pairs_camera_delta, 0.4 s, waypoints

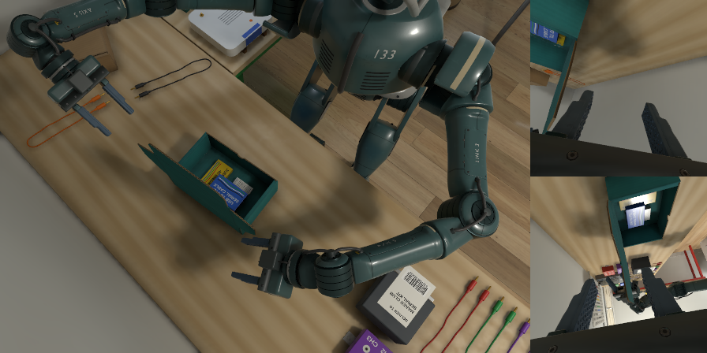R -308 -118 779, 60 67 43, 61 -74 29, 54. L -44 169 771, -77 1 63, -26 91 -34, 60. Base. Camera 1725, -2 -37 -93

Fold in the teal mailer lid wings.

R: position x=+71 y=+79 z=+52 grip=-25 | L: position x=+0 y=+0 z=+0 | base forward=+0 left=+0 turn_left=+0.0
